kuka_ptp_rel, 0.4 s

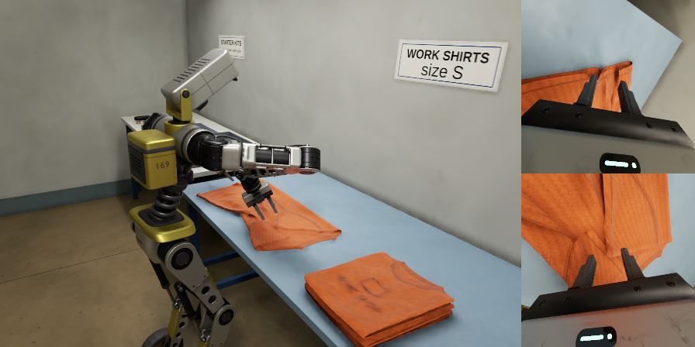R joints 86 34 -119 137 -135 94 50, 325 -161 63, 42 -24 -87, 77 -42 49, 45. L joints 44 71 -70 119 32 -49 -33, 466 285 57, 64 -8 -76, 76 -10 65, 38. Torso joints 418. Base. Camera -541 -1208 724, 58 74 -34, 79 -61 2

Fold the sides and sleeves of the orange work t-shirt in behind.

R: PTP_REL {A1 4.71, A2 9.49, A3 0.48, A4 2.76, A5 4.30, A6 -7.12, A7 -10.91}
R: GRIP(46.0)
L: PTP_REL {A1 3.19, A2 1.90, A3 0.60, A4 5.68, A5 9.96, A6 -9.23, A7 -3.41}
